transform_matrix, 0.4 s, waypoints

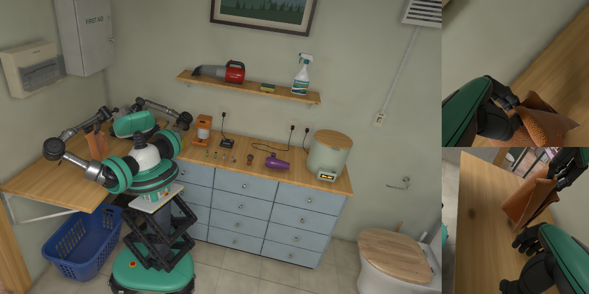R 388 -170 1023, 0 0 -100, 26 96 0, 56, tips 15 11 124, 21 82 125, 4 82 125, -13 83 121, -28 85 110. L 444 37 1086, 14 1 -99, -99 -7 -14, 5, tips 18 -41 122, 21 -62 126, 4 -60 126, -13 -54 122, -28 -55 109. Base. Camera -946 987 2011, 41 -75 -52, -84 -53 10
right matrix: -0.965 0.264 0.001 0.388 0.264 0.965 0.000 -0.170 -0.001 0.000 -1.000 1.023; gripper: 0.056; thumb: 0.015 0.011 0.124; index: 0.021 0.082 0.125; middle: 0.004 0.082 0.125; ring: -0.013 0.083 0.121; little: -0.028 0.085 0.110
left matrix: 0.072 -0.988 0.140 0.444 -0.997 -0.071 0.013 0.037 -0.003 -0.140 -0.990 1.086; gripper: 0.005; thumb: 0.018 -0.041 0.122; index: 0.021 -0.062 0.126; middle: 0.004 -0.060 0.126; ring: -0.013 -0.054 0.122; little: -0.028 -0.055 0.109
base: 0.000 0.000 0.000

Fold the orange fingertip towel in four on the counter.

right matrix: -0.965 0.264 0.001 0.388 0.264 0.965 0.000 -0.169 -0.001 0.000 -1.000 1.024; index: 0.021 0.083 0.125
left matrix: 0.072 -0.987 0.140 0.444 -0.997 -0.071 0.012 0.038 -0.002 -0.141 -0.990 1.087; gripper: 0.000; thumb: 0.018 -0.065 0.111; index: 0.020 -0.043 0.119; middle: 0.004 -0.050 0.121; ring: -0.013 -0.054 0.121
